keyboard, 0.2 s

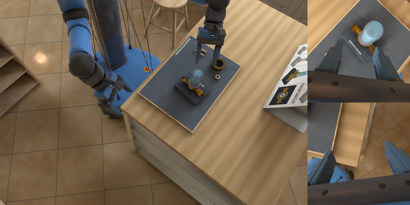R -92 806 356, 50 85 -15, -29 0 -96, 94. L 223 783 525, -6 83 -55, -99 -1 10, 58. Base. Camera 956, 2 92 40, 100 -2 0

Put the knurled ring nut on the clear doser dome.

L> d28 f17 w29 q4 z11
